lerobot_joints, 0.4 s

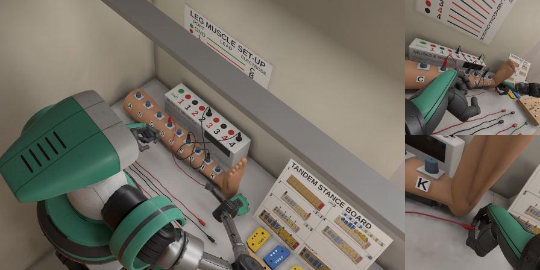R joints 44 48 -88 96 9 -43 96, 444 -155 829, 3 20 -98, 99 -13 0, 1, tips 18 34 106, 19 56 108, 7 44 69, -9 40 61, -21 39 55. L joints -26 13 17 115 85 -62 -3, 339 179 990, 0 -90 -43, -100 0 0, 11, tips 18 -28 107, 18 -66 108, 7 -43 74, -10 -40 66, -21 -39 59. Torso joints 418. Base. Camera -256 -584 2420, 44 38 -81, 71 -70 6
{"right_j1.pos": 43.6, "right_j2.pos": 48.4, "right_j3.pos": -88.4, "right_j4.pos": 96.1, "right_j5.pos": 9.1, "right_j6.pos": -43.1, "right_j7.pos": 95.8, "right_grip.pos": 1, "right_thumb_x.pos": 17.7, "right_thumb_y.pos": 34.2, "right_thumb_z.pos": 106.2, "right_index_x.pos": 19.0, "right_index_y.pos": 56.0, "right_index_z.pos": 107.8, "right_middle_x.pos": 6.6, "right_middle_y.pos": 43.7, "right_middle_z.pos": 68.5, "right_ring_x.pos": -9.5, "right_ring_y.pos": 39.8, "right_ring_z.pos": 60.6, "right_little_x.pos": -20.8, "right_little_y.pos": 39.2, "right_little_z.pos": 54.7, "left_j1.pos": -26.0, "left_j2.pos": 13.3, "left_j3.pos": 17.2, "left_j4.pos": 114.7, "left_j5.pos": 85.1, "left_j6.pos": -62.4, "left_j7.pos": -2.8, "left_grip.pos": 12, "left_thumb_x.pos": 17.7, "left_thumb_y.pos": -28.3, "left_thumb_z.pos": 106.7, "left_index_x.pos": 17.5, "left_index_y.pos": -65.7, "left_index_z.pos": 108.1, "left_middle_x.pos": 6.5, "left_middle_y.pos": -43.4, "left_middle_z.pos": 74.4, "left_ring_x.pos": -9.8, "left_ring_y.pos": -40.1, "left_ring_z.pos": 66.2, "left_little_x.pos": -21.4, "left_little_y.pos": -39.0, "left_little_z.pos": 59.2, "t1.pos": 417.8, "forward.pos": 0.0, "left.pos": 0.0, "turn_left.pos": 0.0}

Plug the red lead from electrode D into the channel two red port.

{"right_j1.pos": 40.6, "right_j2.pos": 60.7, "right_j3.pos": -86.3, "right_j4.pos": 113.1, "right_j5.pos": 6.2, "right_j6.pos": -35.8, "right_j7.pos": 103.8, "right_grip.pos": 0, "right_thumb_x.pos": 18.7, "right_thumb_y.pos": 41.2, "right_thumb_z.pos": 103.2, "right_index_x.pos": 19.9, "right_index_y.pos": 50.7, "right_index_z.pos": 105.1, "right_middle_x.pos": 6.6, "right_middle_y.pos": 43.8, "right_middle_z.pos": 64.1, "right_ring_x.pos": -9.9, "right_ring_y.pos": 40.3, "right_ring_z.pos": 57.2, "right_little_x.pos": -21.0, "right_little_y.pos": 40.2, "right_little_z.pos": 52.5, "left_j1.pos": -25.1, "left_j2.pos": 12.4, "left_j3.pos": 7.2, "left_j4.pos": 124.4, "left_j5.pos": 72.0, "left_j6.pos": -58.1, "left_j7.pos": 1.2, "left_grip.pos": 12, "left_thumb_x.pos": 17.7, "left_thumb_y.pos": -28.2, "left_thumb_z.pos": 106.7, "left_index_x.pos": 17.4, "left_index_y.pos": -66.2, "left_index_z.pos": 108.1, "left_middle_x.pos": 6.5, "left_middle_y.pos": -43.5, "left_middle_z.pos": 73.7, "left_ring_x.pos": -9.8, "left_ring_y.pos": -40.6, "left_ring_z.pos": 65.7, "left_little_x.pos": -21.6, "left_little_y.pos": -39.1, "left_little_z.pos": 58.6, "t1.pos": 416.9, "forward.pos": 0.0, "left.pos": 0.0, "turn_left.pos": 0.0}
